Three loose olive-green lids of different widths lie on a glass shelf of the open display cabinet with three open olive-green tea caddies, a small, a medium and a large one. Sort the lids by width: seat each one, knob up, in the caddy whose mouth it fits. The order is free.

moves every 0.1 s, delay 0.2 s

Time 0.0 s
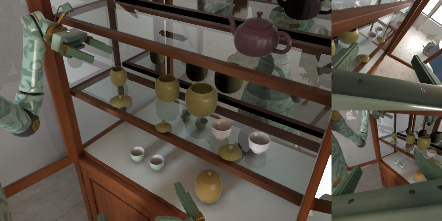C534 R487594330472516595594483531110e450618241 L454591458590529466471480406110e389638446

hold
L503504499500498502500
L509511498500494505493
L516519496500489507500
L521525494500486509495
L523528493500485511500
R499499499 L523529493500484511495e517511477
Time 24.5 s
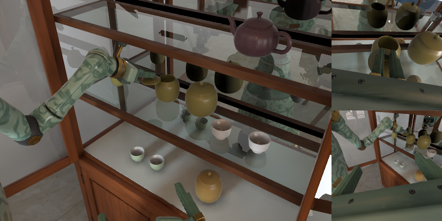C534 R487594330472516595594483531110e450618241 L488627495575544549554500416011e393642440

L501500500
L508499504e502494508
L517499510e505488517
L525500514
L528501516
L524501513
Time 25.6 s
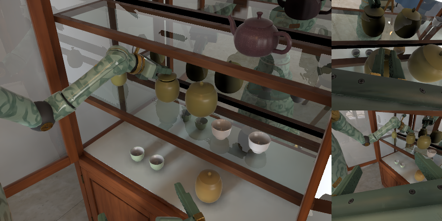C534 R487594330472516595594483531110e450618241 L502627503575544549555500416011e402634447

Le496499503
hold
hold
L500500500500500500529
hold
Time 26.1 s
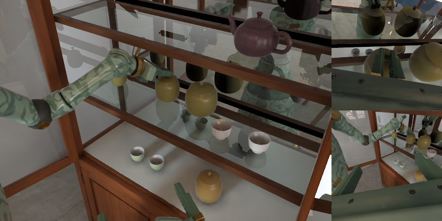C534 R487594330472516595594483531110e450618241 L502630503575544549555500416011e400633449

hold
hold
L493499495
L481497488
L469498481500500499518
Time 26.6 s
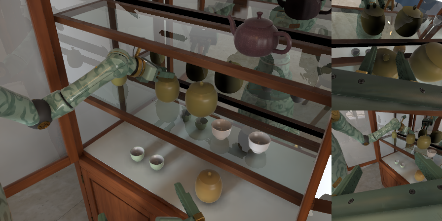C534 R487594330472516595594483531110e450618241 L502630503575544549555500416040e400633449

L459502476e462516485
L454505472500500500538e458517479
L454504469e457514478
L455502468500500500519e458511477
L457498467e461508476
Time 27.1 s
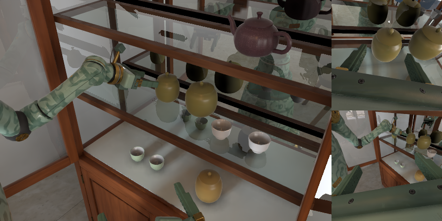C534 R487594330472516595594483531110e450618241 L483631491575543549555500416079e384640443

L461495470499500501511e466504479
L468494477e473501483
L480495486500500500500
L491498494
hold
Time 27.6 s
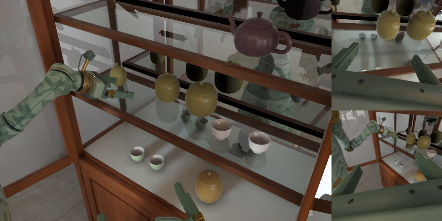C534 R487594330472516595594483531110e450618241 L463629477575544549555500416110e364643432

hold
hold
hold
hold
hold
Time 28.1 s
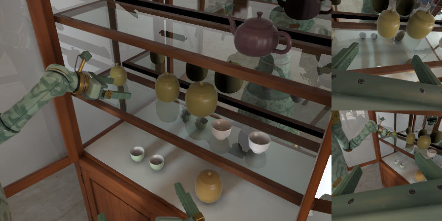C534 R487594330472516595594483531110e450618241 L462629476575544549555500416110e362643431

hold
hold
hold
hold
hold
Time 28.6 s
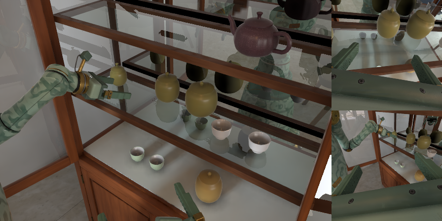C534 R487594330472516595594483531110e450618241 L462629476575544549555500416110e362643431

done
